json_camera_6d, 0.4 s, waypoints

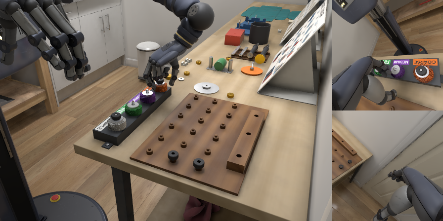R -168 -68 389, 1 86 51, 96 14 -24, 96, tips 15 -12 123, 21 106 124, 4 106 125, -13 107 122, -28 104 102. L -11 -85 869, 0 85 52, 98 -10 16, 40, tips 15 -19 124, 24 -74 126, 6 -74 126, -10 -41 66, -21 -39 60. Base. Camera 472, -1 -86 -51
{"right": {"position": [-0.168, -0.068, 0.389], "rotation": [0.273, -0.495, 0.825, 0.962, 0.136, -0.237], "gripper": 0.096, "thumb": [0.015, -0.012, 0.123], "index": [0.021, 0.106, 0.124], "middle": [0.004, 0.106, 0.125], "ring": [-0.013, 0.107, 0.122], "little": [-0.028, 0.104, 0.102]}, "left": {"position": [-0.011, -0.085, 0.869], "rotation": [-0.192, -0.512, 0.837, 0.981, -0.102, 0.163], "gripper": 0.040, "thumb": [0.015, -0.019, 0.124], "index": [0.024, -0.074, 0.126], "middle": [0.006, -0.074, 0.126], "ring": [-0.010, -0.041, 0.066], "little": [-0.021, -0.039, 0.060]}, "base": [0.000, 0.000, 0.000]}

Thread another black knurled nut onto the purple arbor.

{"right": {"position": [-0.169, -0.068, 0.390], "rotation": [0.273, -0.495, 0.825, 0.962, 0.136, -0.237], "gripper": 0.096, "thumb": [0.015, -0.012, 0.123], "index": [0.021, 0.106, 0.124], "middle": [0.004, 0.106, 0.125], "ring": [-0.013, 0.107, 0.122], "little": [-0.028, 0.104, 0.102]}, "left": {"position": [-0.003, -0.047, 0.805], "rotation": [-0.793, -0.307, 0.525, 0.609, -0.413, 0.678], "gripper": 0.041, "thumb": [0.016, -0.020, 0.124], "index": [0.023, -0.074, 0.126], "middle": [0.006, -0.074, 0.126], "ring": [-0.010, -0.041, 0.065], "little": [-0.021, -0.039, 0.060]}, "base": [-0.001, 0.000, 0.000]}
